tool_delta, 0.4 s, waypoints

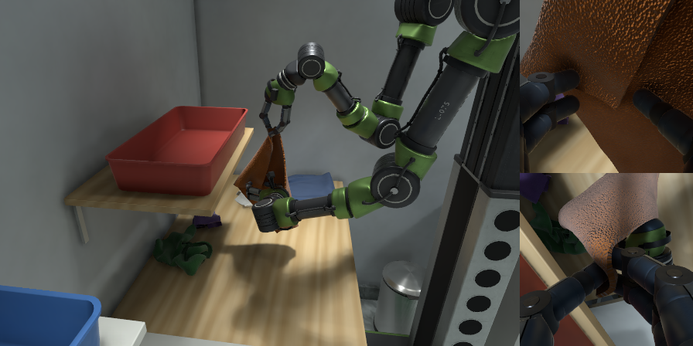R 38 338 1011, -17 99 2, 86 16 -48, 0, tips 0 -4 145, 12 2 146, -12 2 146. L -2 544 1045, -39 14 91, 92 0 40, 42, tips 0 30 145, 12 -29 147, -12 -29 147. Base. Camera 806, 0 43 90, 100 0 0

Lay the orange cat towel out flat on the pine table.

R500500500500500500500t500531478i500476485m500474484 L502501507527500496499t500500500i500500500m500500500 B500500500
